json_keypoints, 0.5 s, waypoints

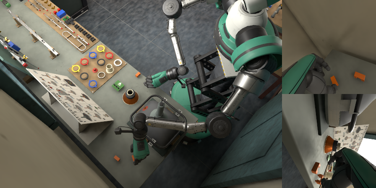R 452 38 43, 58 -56 -59, 70 71 2, 26, tips 15 18 124, 15 75 125, 6 44 74, -10 40 66, -21 39 60. L 566 473 61, 25 5 -97, 18 -98 0, 26, tips 15 -19 124, 15 -75 125, 6 -44 74, -10 -40 66, -22 -39 60. Base. Camera 539 674 1152, -3 -44 -90, -100 8 0
{"right": {"points": [382.5, 105.2, 113.9, 436.1, 21.4, 43.0, 468.4, 54.0, 43.8], "thumb": [14.8, 18.4, 124.0], "index": [15.3, 74.9, 124.8], "middle": [6.3, 43.5, 74.3], "ring": [-9.8, 40.1, 66.2], "little": [-21.4, 39.0, 59.9]}, "left": {"points": [536.2, 466.8, 176.8, 570.1, 450.0, 60.6, 561.8, 495.0, 60.7], "thumb": [15.0, -18.7, 124.4], "index": [15.3, -75.3, 125.2], "middle": [6.5, -43.6, 74.1], "ring": [-9.8, -40.0, 66.2], "little": [-21.6, -39.2, 59.7]}, "base": [0.0, 0.0, 0.000]}

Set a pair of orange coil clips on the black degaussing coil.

{"right": {"points": [379.6, 105.3, 76.9, 435.9, 21.5, 8.0, 467.1, 55.4, 7.8], "thumb": [14.8, 18.1, 124.0], "middle": [6.2, 43.6, 74.9], "ring": [-9.9, 40.6, 66.0], "little": [-21.2, 39.0, 60.2]}, "left": {"points": [534.6, 465.7, 136.4, 569.5, 449.8, 20.4, 558.4, 494.6, 20.0], "thumb": [15.2, -17.9, 124.9], "index": [15.4, -75.2, 125.4], "ring": [-9.8, -40.1, 66.5], "little": [-21.0, -39.0, 59.3]}}
